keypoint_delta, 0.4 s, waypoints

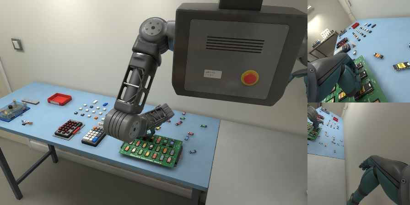R 692 497 941, 1 100 1, -60 0 80, 96, tips 15 -12 123, 21 106 124, 4 106 125, -13 107 122. L -34 782 924, 0 100 1, 94 1 -34, 0, tips 17 -38 104, 19 -55 105, 6 -44 74, -10 -40 66. Base. Camera 803, 1 52 85, 100 -1 0

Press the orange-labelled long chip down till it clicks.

R501499500 L501503500501501498501501499t501493498i501505499m500500496r500500496 B500500500
